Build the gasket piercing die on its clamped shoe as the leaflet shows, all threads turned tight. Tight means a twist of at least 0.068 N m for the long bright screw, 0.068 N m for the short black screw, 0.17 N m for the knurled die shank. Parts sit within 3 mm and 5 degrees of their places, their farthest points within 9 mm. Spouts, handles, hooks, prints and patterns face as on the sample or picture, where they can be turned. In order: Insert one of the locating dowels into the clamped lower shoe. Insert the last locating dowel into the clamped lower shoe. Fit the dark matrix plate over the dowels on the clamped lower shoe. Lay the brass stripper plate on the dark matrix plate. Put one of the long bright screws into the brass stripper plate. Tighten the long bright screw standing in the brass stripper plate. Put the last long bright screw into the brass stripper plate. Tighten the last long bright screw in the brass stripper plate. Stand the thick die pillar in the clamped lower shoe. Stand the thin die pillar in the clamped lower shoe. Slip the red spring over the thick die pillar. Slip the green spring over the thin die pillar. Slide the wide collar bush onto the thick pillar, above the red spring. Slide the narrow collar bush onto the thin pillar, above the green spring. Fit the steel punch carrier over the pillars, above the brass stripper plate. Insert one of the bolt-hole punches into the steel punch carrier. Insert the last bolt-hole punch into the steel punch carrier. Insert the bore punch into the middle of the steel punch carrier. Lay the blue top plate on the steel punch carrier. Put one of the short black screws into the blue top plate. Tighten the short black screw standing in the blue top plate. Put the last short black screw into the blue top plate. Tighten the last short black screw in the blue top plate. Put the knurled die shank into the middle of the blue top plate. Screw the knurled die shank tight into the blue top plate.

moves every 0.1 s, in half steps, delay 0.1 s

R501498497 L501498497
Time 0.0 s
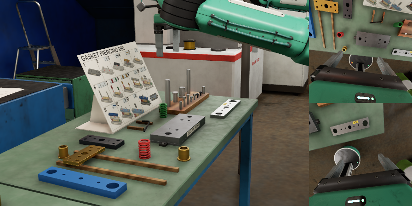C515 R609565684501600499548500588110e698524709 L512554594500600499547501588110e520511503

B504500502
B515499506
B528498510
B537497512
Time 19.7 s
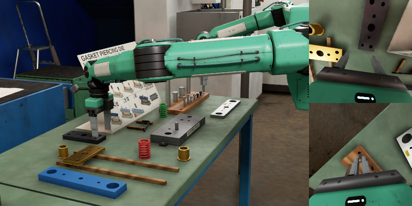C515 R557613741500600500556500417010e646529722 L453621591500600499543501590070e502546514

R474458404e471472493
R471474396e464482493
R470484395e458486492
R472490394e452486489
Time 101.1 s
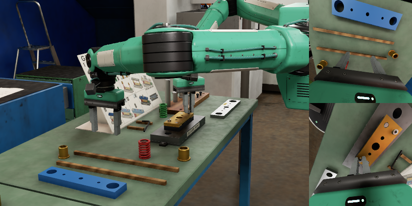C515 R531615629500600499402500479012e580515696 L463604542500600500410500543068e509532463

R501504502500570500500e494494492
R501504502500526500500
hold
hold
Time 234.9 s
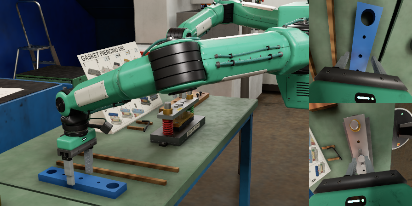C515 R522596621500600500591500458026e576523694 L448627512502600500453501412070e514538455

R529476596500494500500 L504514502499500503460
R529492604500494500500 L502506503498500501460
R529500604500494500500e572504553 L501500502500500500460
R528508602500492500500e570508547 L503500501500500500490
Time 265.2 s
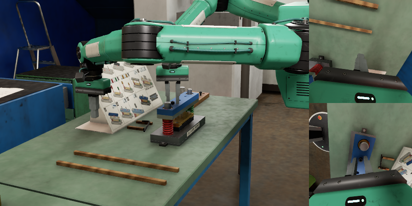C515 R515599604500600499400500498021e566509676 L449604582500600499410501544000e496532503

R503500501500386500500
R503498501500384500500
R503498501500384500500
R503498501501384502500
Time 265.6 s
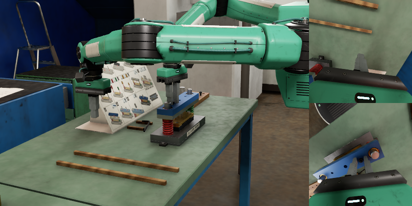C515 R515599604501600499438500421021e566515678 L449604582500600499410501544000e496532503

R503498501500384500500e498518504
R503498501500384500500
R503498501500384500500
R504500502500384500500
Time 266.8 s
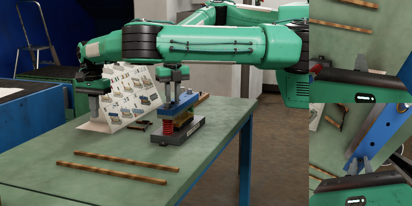C515 R515599604500600500590500543021e565525681 L449604582500600499410501543000e496532503

R503498501500384500500
R503498501500384500500
R503498501500402500500
R503498501500446500500
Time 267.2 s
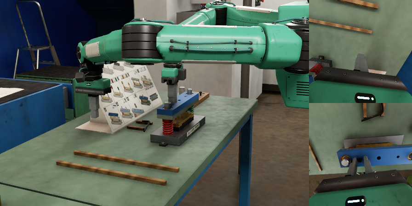C515 R515599604499600499523501597021e566528682 L449604582500600499410501543000e496532503

R503498501500482500500
hold
hold
R503498501500500500479
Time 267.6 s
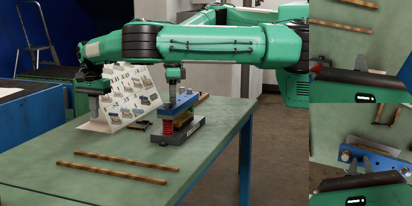C515 R515599604500600499498501600021e566528682 L449604582500600499410501543000e496532503

hold
hold
hold
R503500501501520502500
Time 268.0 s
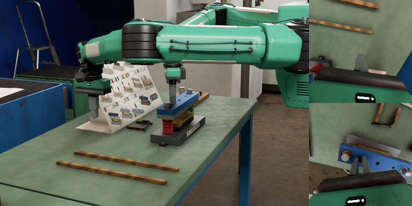C515 R515599604500600499498501600012e565528682 L449604582500600499410501543000e496532503

R504500502500566500500e497488492
R504500502500600500500
R504500502500614500500
R504500502500616500500
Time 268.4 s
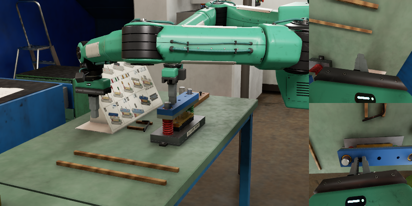C515 R515599604499600500541500591012e565526681 L449604582500600499410501543000e496532503

R504500502499616498500
R504500502499616498500
R504500502500616500500
R504500502500616500500e498486494
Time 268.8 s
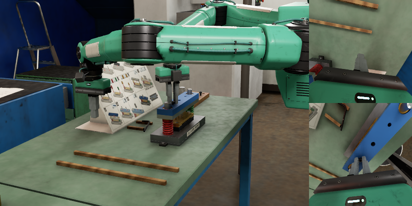C515 R515599604500600500597500525012e565525681 L449604582500600499410501543000e496532503

R504500502500616500500
R504500502500618500500
R504500502499616498500
R506500501499616498500
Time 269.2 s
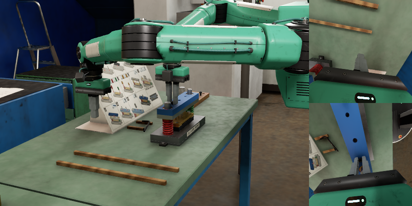C515 R515599604500600500586500449012e565522680 L449604582500600499410501544000e496532503

R506500501500616500500e499482491
R506500501500616500500
R506500501500614500500
R506500501499616498500
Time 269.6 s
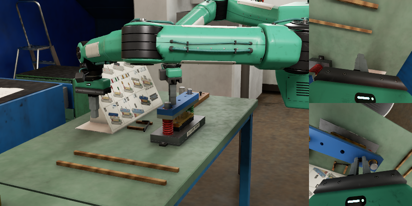C515 R515599604500600499504499400012e566518679 L449604582500600499410501544000e496532503

R506500501499616498500
R506500501500616500500e501478490
R506500501500618500500
R506500501500616500500
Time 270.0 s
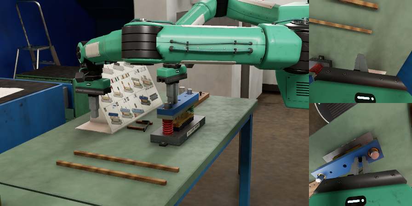C515 R515599604500600499424499435012e566513677 L449604582500600499410501543000e496532503

R506500501500616500500
R506500501500596500500
R506500501500552500500
hold
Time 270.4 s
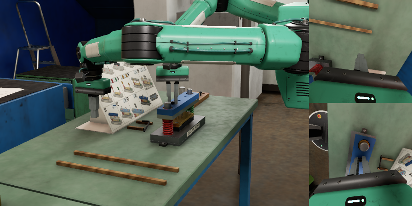C515 R515599604499600499401500512012e566509675 L449604582500600499410501543000e496532503

hold
R503498501500500500500
hold
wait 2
R503498501500500500510
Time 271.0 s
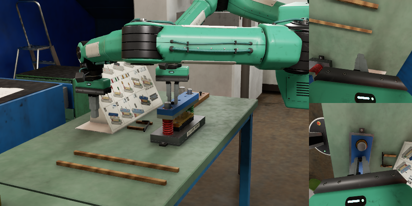C515 R515599604499600499402500520012e566508675 L449604582500600499410501544000e496532503

R503498501500500500509
hold
R504498502500468500500
R506500501500420500500
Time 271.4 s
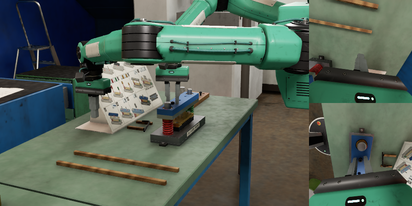C515 R515599604500600499402500519021e566508675 L449604582500600499410501544000e496532503

R504500499500392500500
R503500501500386500500
R501498502500384500500
R503498501500382500500
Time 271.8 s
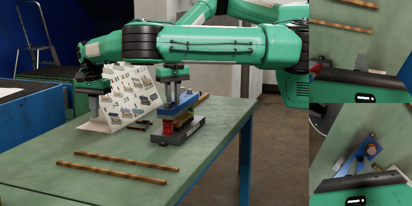C515 R515599604500600499414500449021e566513677 L449604582500600499410501543000e496532503

R503498501500384500500
R504498502500384500500e498518504
R503498501500384500500
R503498501500384500500
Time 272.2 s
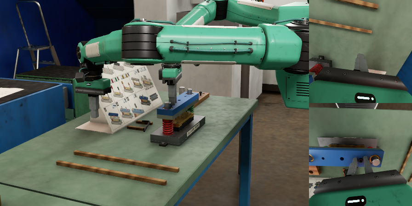C515 R515599604501600499487500401021e565518679 L449604582500600499410501543000e496532503

R503500501500384500500
R503498501500384500500
R503498501500384500500e498512501
R504498502500384500500
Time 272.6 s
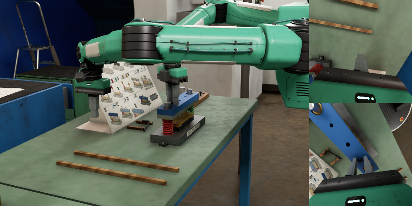C515 R515599604501600500569499428021e565522680 L449604582500600499410501543000e496532503

R503498501500384500500
R501498502500386500500
R501498502500384500500
R503500501500384500500e501512504
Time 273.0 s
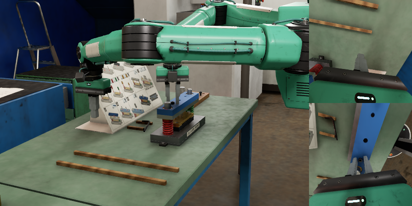C515 R515599604500600501600499508021e565525680 L449604582500600499410501543000e496532503

R503498501500384500500
R503498501500384500500
R503498501500384500500
R503498501500386500500
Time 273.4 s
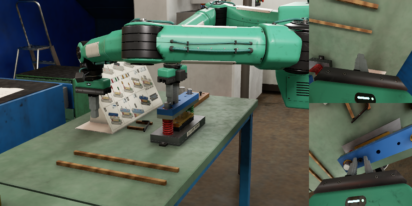C515 R515599604500600500556500583021e565527681 L449604582500600499410501543000e496532503

R503498501500416500500e499502498
R503500501500462500500
R503498501500490500500
hold
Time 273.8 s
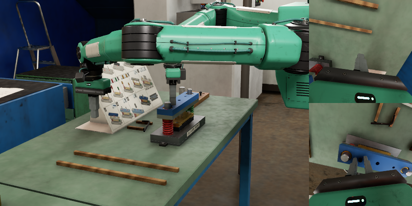C515 R515599604499600500499500600021e565528682 L449604582500600499410501544000e496532503

hold
R503498501501500502479
hold
hold
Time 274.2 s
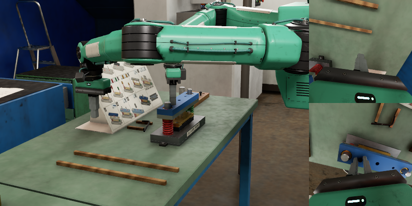C515 R515599604499600500498500600012e565528682 L449604582500600499410501543000e496532503

hold
hold
R503498501500532500500
R503498501500580500500
R503498501500608500500
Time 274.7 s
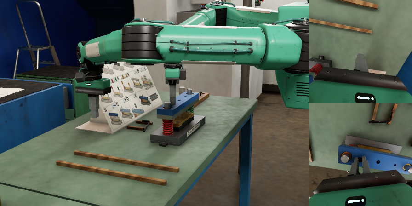C515 R515599604499600500516500599012e565527681 L449604582500600499410501543000e496532503

R504498502500614500500
R504498502498614501500
R504498502498616501500e499488496
R504498502499616498500
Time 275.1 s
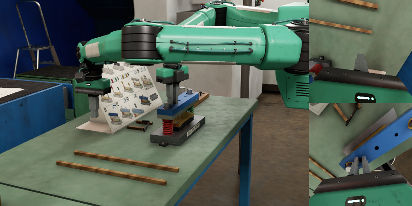C515 R515599604500600501586500550012e565526681 L449604582500600499410501543000e496532503

R504498502500616500500
R504498502500616500500
R504498502500616500500
R504498502500616500500e501486497
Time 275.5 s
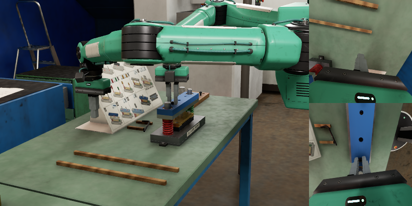C515 R515599604501600500593499464012e565524680 L449604582500600499410501543000e496532503

R506498501500616500500
R506498501500616500500
R506498501500616500500
R506498501500616500500
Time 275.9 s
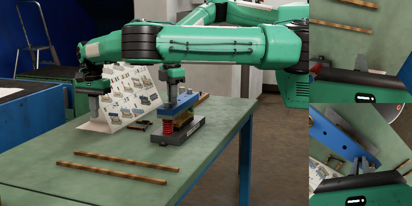C515 R515600604501600499530499405012e565521680 L449604582500600499410501543000e496532503

R506498501499614498500e500482493
R506500501499616498500
R506500501500616500500
R506500501500616500500
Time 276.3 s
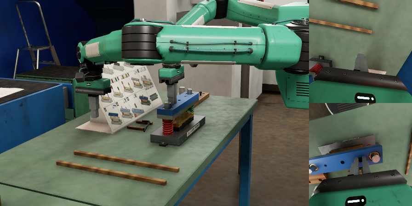C515 R515600604500600498445499417011e566516679 L449604582500600499410501544000e496532503

R506500501499616498500
R504500499499616498500
R504500499500616500500
R504500499500586500500e498480487
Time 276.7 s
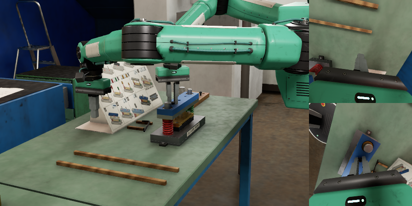C515 R515600604500600498400499491011e566512677 L449604582500600499410501544000e496532503

R504500499500536500500
hold
R504500499500500500500
hold
R504500499500500500510
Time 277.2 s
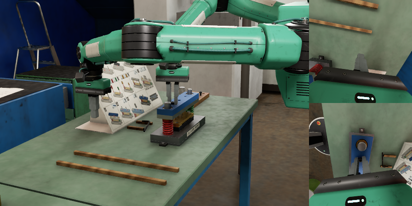C515 R515600604499600499402499519011e566509675 L449604582500600499410501544000e496532503

hold
R503498501500498500500
R503498501500468500500
R503498501500420500500
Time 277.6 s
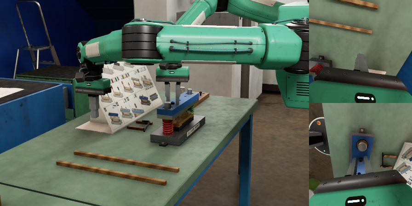C515 R515600604499600499401500515021e566509675 L449604582500600499410501544000e496532503

R504498502500392500500
R502498503500386500500
R503498501500384500500
R503498501500384500500
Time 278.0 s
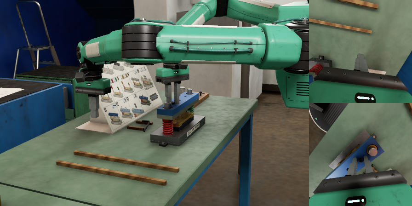C515 R515600604501600498421500438021e566514678 L449604582500600499410501543000e496532503

R503498501500386500500
R503500501500384500500e497520502
R503498501500382500500
R503498501500384500500
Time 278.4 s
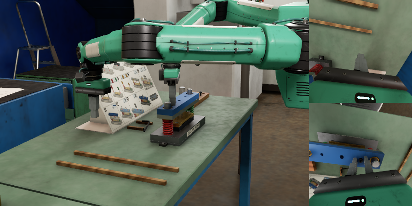C515 R515600604502600499498499400021e565519679 L449604582500600499410501544000e496532503

R503500501500384500500
R503498501500386500500e498512501
R504498502500386500500
R504498502500384500500
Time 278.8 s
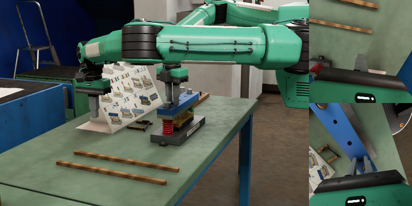C515 R515600604502600501577499436021e565522679 L449604582500600499410501543000e496532503

R503498501500384500500
R501498502500384500500
R501500502500384500500e499512503
R501498502500384500500
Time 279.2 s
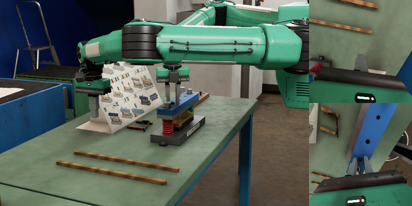C515 R515600604501600501598499520021e565525680 L449604582500600499410501543000e496532503

R503498501500384500500
R503498501500386500500
R503498501500386500500
R503500501502388499500e499506498
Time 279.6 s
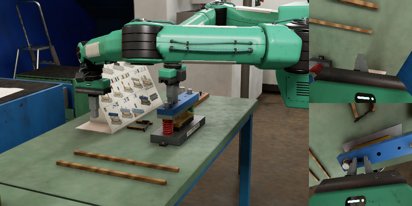C515 R515600604499600501547500589021e565527681 L449604582500600499410501543000e496532503

R503498501502418499500
R503498501500464500500
hold
hold
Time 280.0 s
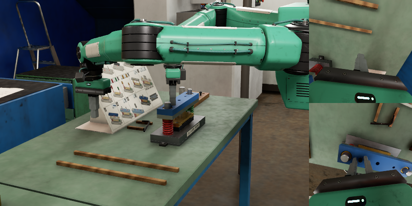C515 R515600604499600500500500600021e565528682 L449604582500600499410501543000e496532503

R503498501500500500478
hold
hold
hold
